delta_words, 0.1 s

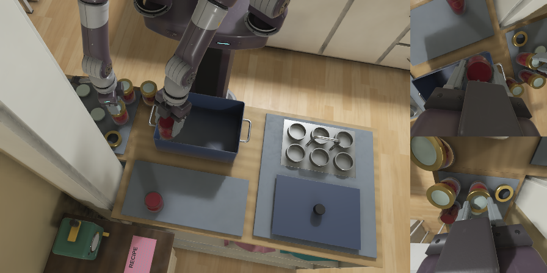R -259 965 518, 0 100 0, 11 0 -99, 39. L -74 893 414, -20 95 -24, -76 0 65, 57. Base. Camera 1080, 4 92 39, 100 -4 0

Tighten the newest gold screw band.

R down 2 tipaway 1 cw 7 L up 1 close 10 B500500500
